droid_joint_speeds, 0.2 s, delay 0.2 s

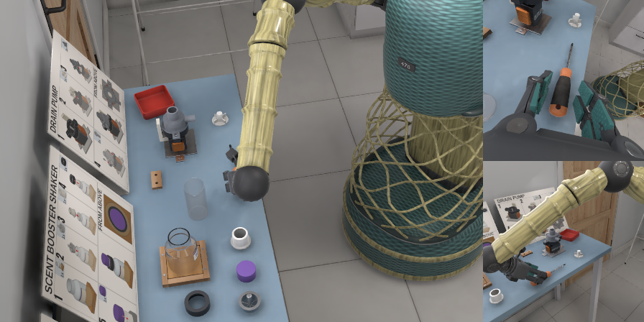R joints 119 -5 31 67 -45 -101 -19, 804 -56 48, -37 -61 -70, -86 51 0, 50. Torso joints 487. Camera 1584 916 1433, -43 -53 -73, -73 68 -6

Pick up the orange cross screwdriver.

[-0.01, 0.06, 0.05, 0.06, -0.06, 0.01, 0.05, 0.55, -0.001]
